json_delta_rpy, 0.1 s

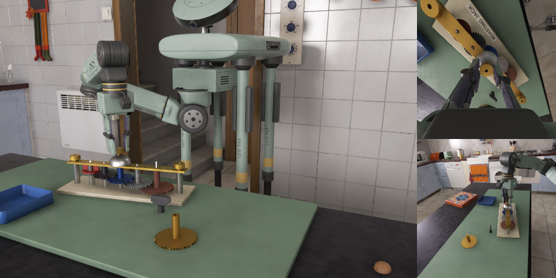R 630 55 146, 0 1 -100, -93 36 0, 28. Base. Camera 1258 811 395, -79 -57 -24, -58 81 0

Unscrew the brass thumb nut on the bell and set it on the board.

{"arm": {"rotation": {"roll": 0.3, "pitch": 0.3, "yaw": 11.7}, "grip": 0.19}}
